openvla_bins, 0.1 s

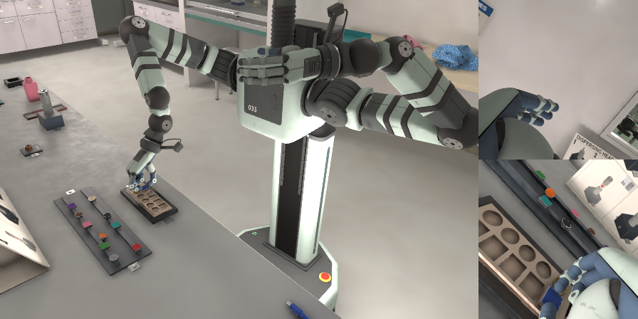R -282 85 1112, 6 89 45, -74 34 -57, 8, tips 15 24 91, 15 52 92, 6 37 57, -8 35 51. L 25 -181 671, -93 -16 33, 36 -47 81, 81, tips 13 10 103, 18 -89 104, 3 -89 105, -11 -90 102. Base. Camera 670, 0 -86 -52

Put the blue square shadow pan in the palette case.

128 128 128 128 128 128 14 128 128 128 128 128 128 128 128 128 128 128 128 128 128 128 128 128 128 255 128 128 128 128 128 128 128 128 128 128 128 128 128 128 128
